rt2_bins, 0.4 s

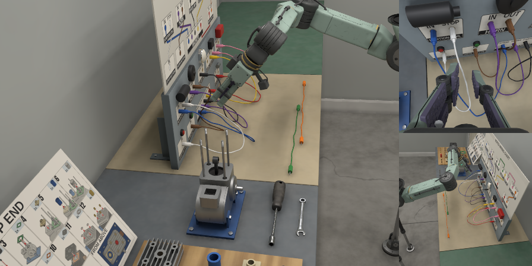R 780 305 199, 61 -10 -78, -17 -98 -1, 22. Base. Camera 513 1501 812, 24 -82 -52, -97 -23 -8

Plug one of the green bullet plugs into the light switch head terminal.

0 70 62 105 137 169 41 162 128 128 128
